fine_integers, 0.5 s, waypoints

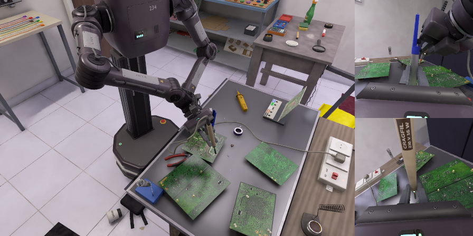R 621 -31 158, 83 7 -55, -11 -95 -29, 17. L 549 30 119, 97 -25 4, -25 -97 0, 18. Base. Camera 994 -490 847, -57 44 -70, 61 79 0
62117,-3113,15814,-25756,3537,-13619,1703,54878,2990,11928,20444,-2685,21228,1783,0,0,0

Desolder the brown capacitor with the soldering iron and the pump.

62043,-3346,14791,-25917,3326,-13999,0,54959,2860,12563,20148,-2608,21441,0,-11,0,0
